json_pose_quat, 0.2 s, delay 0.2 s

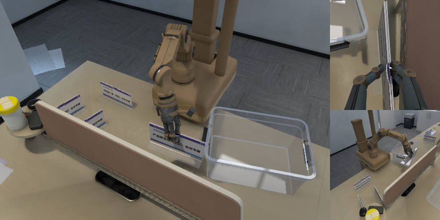R 465 181 262, 19 35 -92, 97 5 22, 0, tips 0 -6 121, 10 7 123, -10 6 123. Camera 955 431 949, -61 -36 -71, -50 87 -1
{"arm": {"position": [0.465, 0.181, 0.262], "rotation": [0.047, -0.660, -0.724, -0.196], "gripper": 0.000, "thumb": [0.000, -0.006, 0.121], "index": [0.010, 0.007, 0.123], "middle": [-0.010, 0.006, 0.123]}}

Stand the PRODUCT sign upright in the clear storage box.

{"arm": {"position": [0.433, 0.276, 0.261], "rotation": [0.059, -0.631, -0.748, -0.196], "thumb": [0.000, 0.022, 0.101], "index": [0.010, -0.019, 0.107], "middle": [-0.010, -0.019, 0.108]}}
